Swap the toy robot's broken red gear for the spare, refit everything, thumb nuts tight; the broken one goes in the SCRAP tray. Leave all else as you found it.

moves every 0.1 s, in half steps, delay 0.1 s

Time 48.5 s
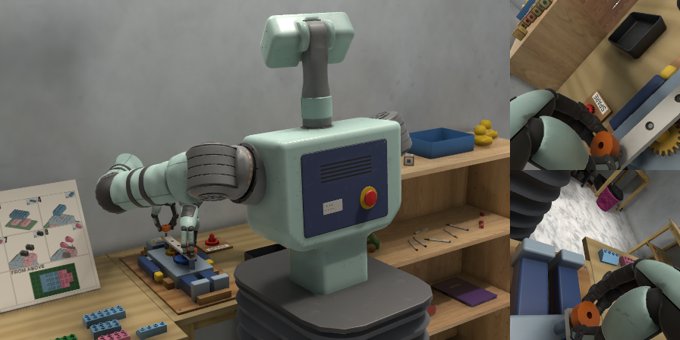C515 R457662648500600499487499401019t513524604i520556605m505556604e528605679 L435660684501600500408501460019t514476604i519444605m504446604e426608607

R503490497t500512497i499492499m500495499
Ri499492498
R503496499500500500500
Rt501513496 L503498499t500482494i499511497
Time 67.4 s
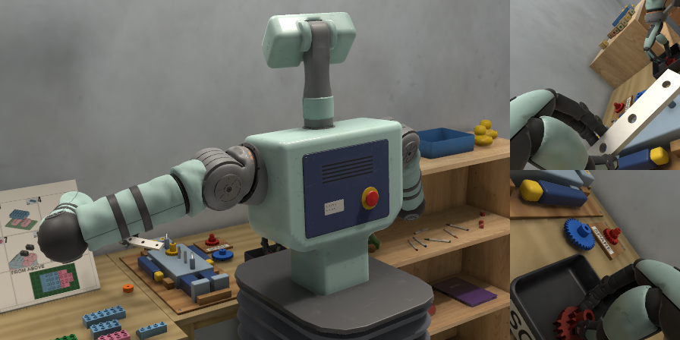C515 R510680680496600504428494569006t512530604i520548605m505549605e603641672 L421648630520591537456542421017t513475604i520446605m506446605e414606527

hold
R503496499500502500500t501507498i499496499m500497499
Rt501500500i500499500m500499500
R501496498500502500500t500499500i500501500m500501500
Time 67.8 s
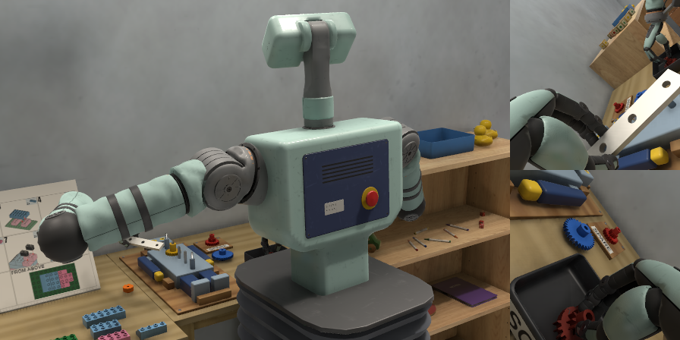C515 R510680680496600504429494570007t512529604i520549606m505549605e603642672 L421648630520591537456542421017t513475604i520446605m506446605e414606527

R501496498500502500500t500499500i500502500m500502500
R503494499500502500500t500499500i500502500m500503500
R503490499t500498500i500503500m500503500
R503478499t500493500i500508500m500507500
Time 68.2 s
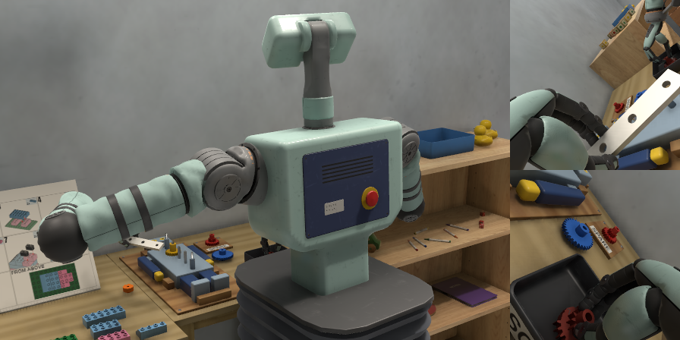C515 R510679680496600504430495571012t512527604i520551606m505552605e602642672 L421648630520591537456542421017t513475604i520446605m506446605e414606527

R500466500t501494500i500507500e494490513
R490454509504498506500m500504500e492484518
R477446518510494513500
R463456530516490518500
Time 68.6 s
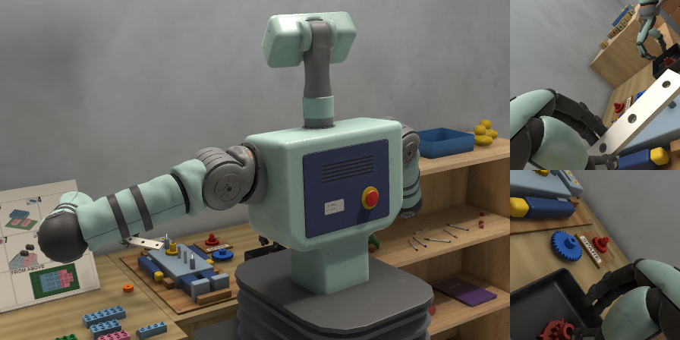C515 R507670682491599507429489569023t512522604i520558606m505558605e601639675 L421648630520591537456542421017t513475604i520446605m506446605e414606527

R450474540521488522500
R440486548523484523500
R431490553521482518500
R425490557514480508500e450472540
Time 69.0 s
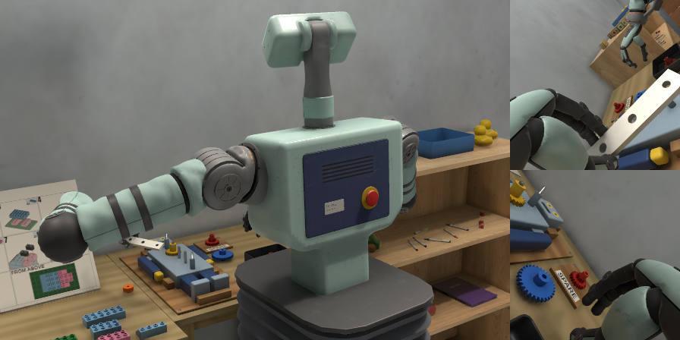C515 R493666693476595521424468557024t513522604i520558606m505558605e596637679 L421648630520591537456542421017t513475604i520446605m506446605e414606527

R423492558504480500500e436456549
R424494561494480489500
R427494558487482479500
R431500553484484476500
